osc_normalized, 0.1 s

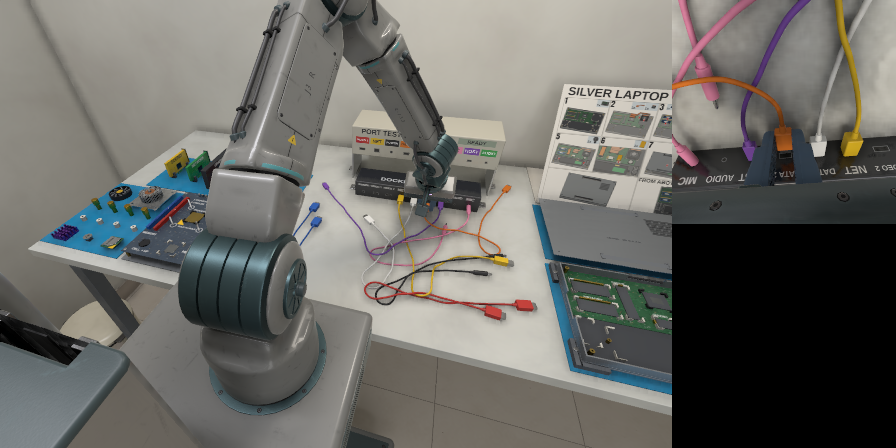R 578 -184 27, 46 -1 -89, 0 100 -1, 15. Base. Camera -144 -176 550, 73 24 -64, 29 -96 -3

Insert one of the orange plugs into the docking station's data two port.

[0.009, 0.003, 0.000, 0.000, 0.000, 0.000, 1.00, 0.000, 0.000, 0.000]
